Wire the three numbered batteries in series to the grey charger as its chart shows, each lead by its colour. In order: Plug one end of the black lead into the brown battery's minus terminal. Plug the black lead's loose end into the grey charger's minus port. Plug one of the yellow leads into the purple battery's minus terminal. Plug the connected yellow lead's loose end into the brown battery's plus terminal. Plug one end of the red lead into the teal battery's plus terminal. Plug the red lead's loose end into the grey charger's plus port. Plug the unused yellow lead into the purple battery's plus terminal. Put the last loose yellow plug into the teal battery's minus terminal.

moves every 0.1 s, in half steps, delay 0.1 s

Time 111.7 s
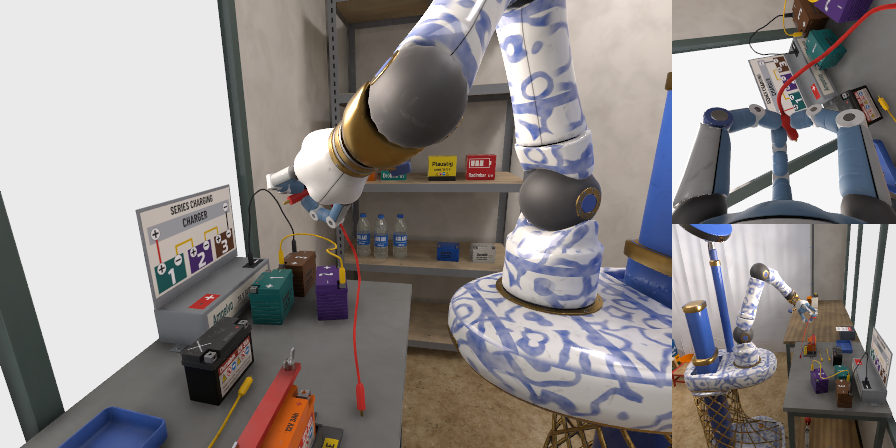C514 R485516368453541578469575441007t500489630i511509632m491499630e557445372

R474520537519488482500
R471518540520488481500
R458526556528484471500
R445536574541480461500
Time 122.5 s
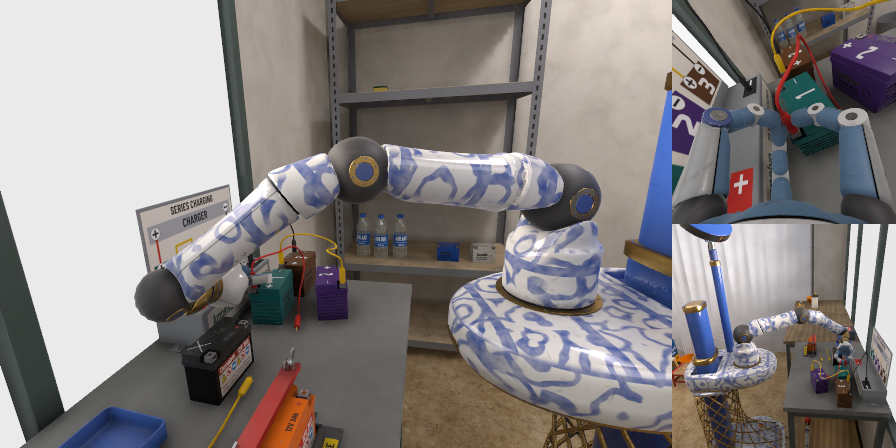C514 R451566416524531592552576461009t500487631i513510633m492498631e506507372

R500466474t500492500i507502499m491508500
R505452475496500498500t500493502i506502500m490510502
R520442481481492487500i503501500m492509502
R535444486463482474500m496506502
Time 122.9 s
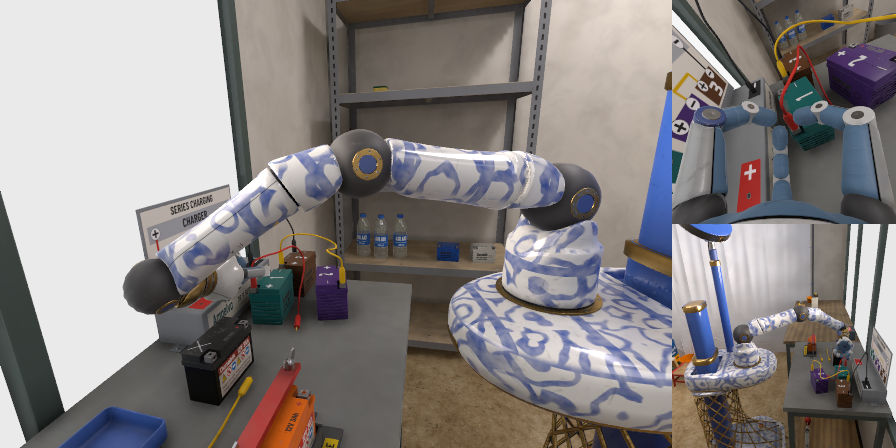C514 R451560411524532592552575460021t500481631i518511632m485504631e508504371

R546458493447472464500
R546478496438464460500
R543496496436456460500m500501500
R541508497437450461500
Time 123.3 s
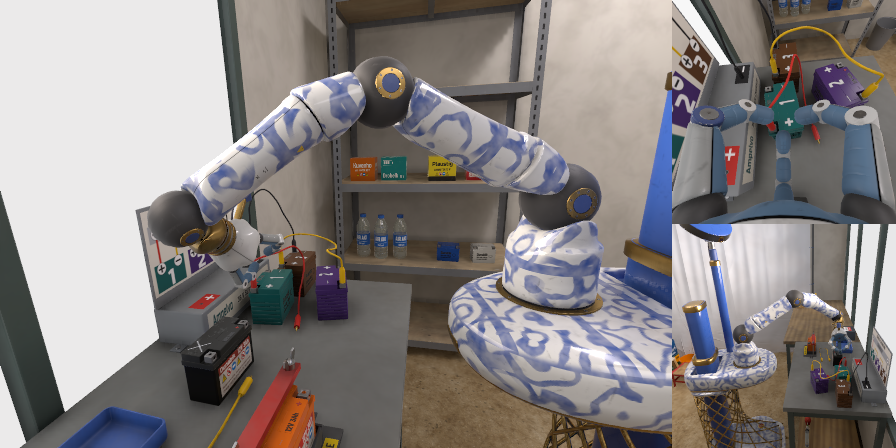C514 R459552408517557581575545453026t500479632i518511632m482510632e517478380

R540522498438444466500
R539532497439440473500
R537544495441438479500
R536554496445436483500
